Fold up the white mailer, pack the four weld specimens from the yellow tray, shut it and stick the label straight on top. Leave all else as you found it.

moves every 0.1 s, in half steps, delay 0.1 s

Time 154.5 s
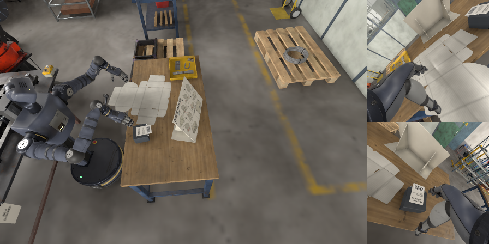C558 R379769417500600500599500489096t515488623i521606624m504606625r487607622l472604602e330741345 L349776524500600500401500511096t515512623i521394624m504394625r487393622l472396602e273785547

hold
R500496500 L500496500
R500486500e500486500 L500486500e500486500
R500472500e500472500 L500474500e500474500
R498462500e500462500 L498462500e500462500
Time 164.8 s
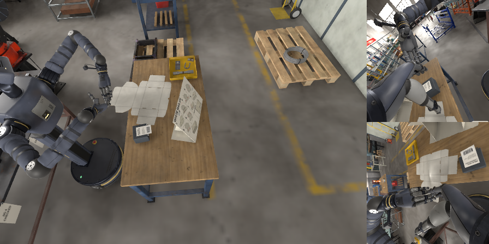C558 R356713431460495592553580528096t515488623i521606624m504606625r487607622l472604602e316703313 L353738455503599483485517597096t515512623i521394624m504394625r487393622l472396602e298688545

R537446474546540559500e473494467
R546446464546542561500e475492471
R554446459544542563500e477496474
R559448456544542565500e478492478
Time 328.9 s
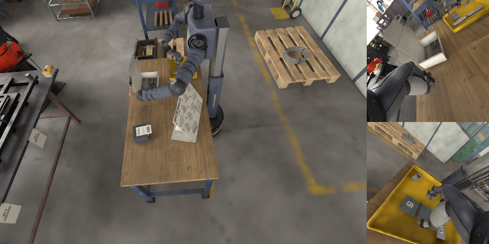C558 R466805611500600500600500500063t515508625i524586625m506586626r490540566l479539559e477736673 L411779469500600500529500404000t534435601i520458563m505459564r490463559l478462554e479692421

hold
hold
R500514500
R500530498500498500500
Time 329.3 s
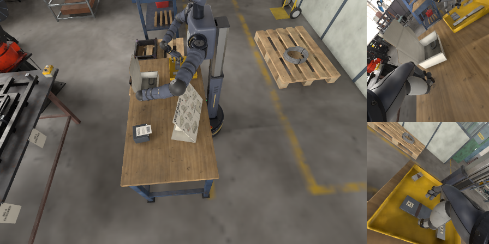C558 R466805611500600500600500500063t515508625i524586625m506586626r490540566l479539559e477736673 L412779469500600500529500404000t534435601i520458563m505459564r490463559l478462554e479692421

R502538498
R502536498500498500500
R502534498
R502532498
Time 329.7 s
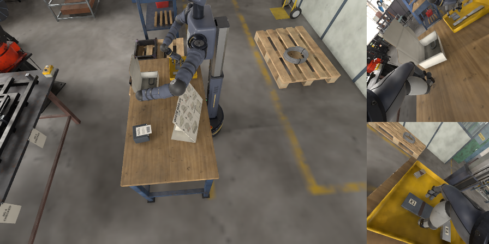C558 R467814611500600500600500501063t515508625i524586625m506586626r490540566l479539559e477740670 L412779469500600500529500404000t534435601i520458563m505459564r490463559l478462554e479692421

R500520500
R500506500
Rt500502500i500498500m500498500
Rt500510500i499495500m500494500r500500499l500500499
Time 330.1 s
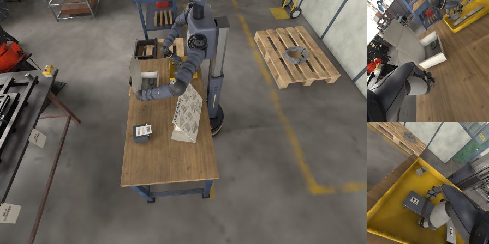C558 R467817611500600500600500501063t515508625i524585625m507586625r490540566l479539559e477741669 L412779469500600500529500404000t534435601i520458563m505459564r490463559l478462554e479692421

Rt501522497i499489499m499489498r500500497l500500497
Rt502531495i499486499m499485497
Rt501521496i499491499m500491498r500500497
Rt501513498i500492499m500492499r500500497l501501498
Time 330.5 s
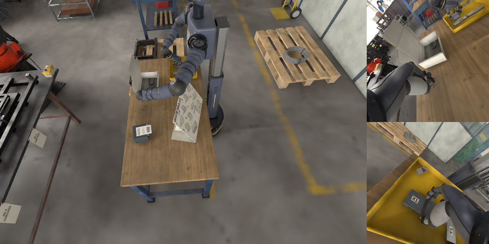C558 R467817611500600500600500501043t515519624i523578625m506578624r490540562l479539556e477741669 L412779469500600500529500404000t534435601i520458563m505459564r490463559l478462554e479692421

Rt500506499i500496500m500496500r500500499l501500499
Rt500499500i500501500m499500500r500500501l500500501
Rt500499500i500502500m500502500
R500504502t500499500i500503500m500503500
Rt500499500
Rm500501500
Rm500499500
Ri500502500
Rt500498501i500500501m500498501r500500502l500500502
Rt500497501i500499501
Rt500500501i501500500m500501500r500500502l500500502
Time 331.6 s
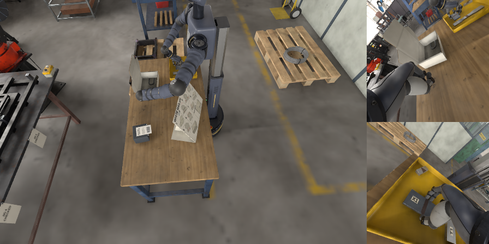C558 R467817611500600500600500501047t515517624i523579625m506579625r490540564l479539557e478741669 L412779469500600500529500404000t534435601i520458563m505459564r490463559l478462554e479692421

Rt501513498i500495499m500495499r500501500l501500500
Rt502525494i499489498m500489497r500500497l501500497
Rt502530492i499486498m500487497
Rt503532491i499484497m500486496r500500497
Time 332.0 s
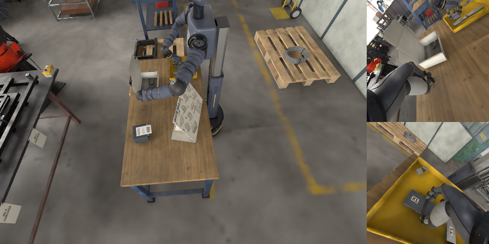C558 R467817611500600500600500501043t515520624i524578625m506577625r491540563l479539557e478741669 L412779469500600500529500404000t534435601i520458563m505459564r490463559l478462554e479692421

Rt503536488i498481496m500483495r500500497l500500498
Rt504539486i498480496m499481494l500500498
Rt504541484i498478495m499480494r500500497l500501498
Rt505544482i498475494m499477493r499500497l501501498
Rl500501498
R500502500
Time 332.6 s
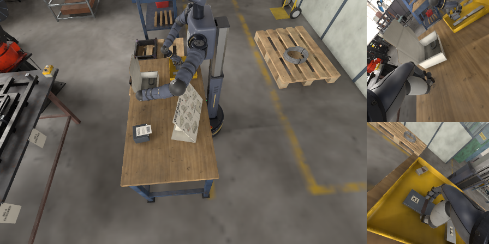C558 R467817611500600500600500501041t515520624i524577625m506577625r490540558l479540553e478741669 L412779469500600500529500404000t534435601i520458563m505459564r490463559l478462554e479692421

R500492502t505545481r500501499l500501498
R500478502
R500452500
R500430498m499477492r500501499
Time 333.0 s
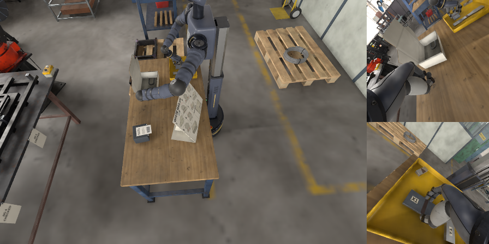C558 R467814611500600500600500501041t515520624i524576625m506576625r490541557l478541551e477739671 L411779469500600500529500404000t534435601i520458563m505459564r490463559l478462554e479692421

R498406498
R492396499500504500500
R468416497500518500500r500502499
R442446492500530498500
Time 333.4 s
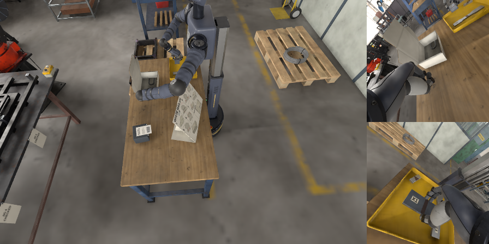C558 R466796611500600500600500500041t515520624i524576625m506576625r490541556l478541551e476734674 L412779469500600500529500404000t534435601i520458563m505459564r490463559l478462554e479692421

R431472491500536498500
R431488491500538500500
R433496491500540500500
R433496491500538500500
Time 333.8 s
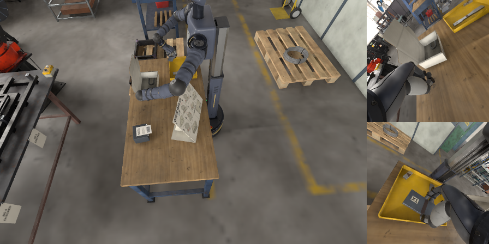C558 R450789609501600500596499471041t515520624i524576625m505576625r490543556l479541551e472732673 L411779469500600500529500404000t534435601i520458563m505459564r490463559l478462554e479692421

R433496491500538502500
R431496491502538502500
R431496491500538500500
R433496491500538500500
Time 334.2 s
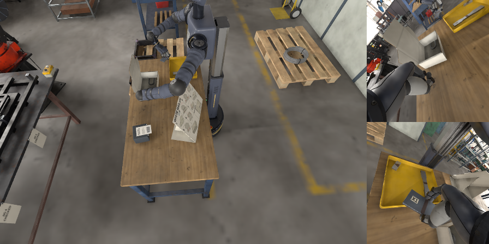C558 R435789607501600500583500444041t515520624i524576625m505576625r490543556l479541551e468733670 L411779469500600500529500404000t534435601i520458563m505459564r490463559l478462554e479692421

R431494491500538502500
R437494492500534502500
R462496494500522502500
hold
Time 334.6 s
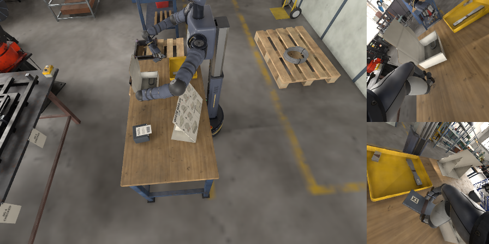C558 R421788605501600500565499424041t515520624i524576625m505576625r490543556l479541551e464735667 L411779469500600500529500404000t534435601i520458563m505459564r490463559l478462554e479692421

hold
hold
hold
hold
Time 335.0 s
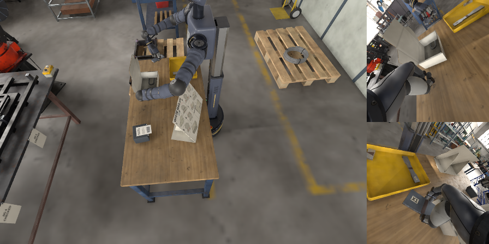C558 R420788605500600500564500423041t515520624i524576625m505576625r490543556l479541551e465735667 L412779469500600500529500404000t534435601i520458563m505459564r490463559l478462554e479692421

R474496495500516500500
R450496493500532500500
R451494491500538500500
R463496492500538500500e498496500
